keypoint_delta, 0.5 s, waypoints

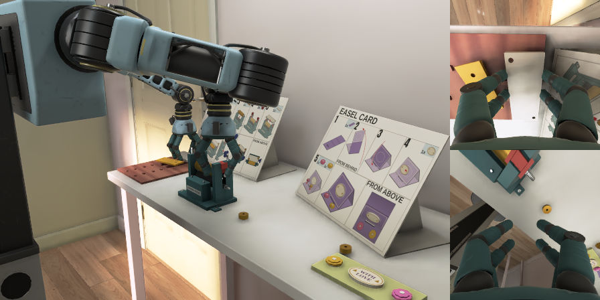R -28 349 1055, -5 99 -14, 99 3 -14, 36, tips 18 -26 131, 19 26 131, -19 26 131, -19 -26 131. L -158 452 1550, 0 100 0, 80 1 60, 47, tips 19 31 130, 19 -32 131, -19 -32 131, -19 32 131. Base. Camera 479, -1 27 96, 100 3 0

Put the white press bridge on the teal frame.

R555549467513502490513499517t500500500i500500500m500500500r500500500 L500500500488499492512500509t500470489i500548477m500546477r500455478 B500500500
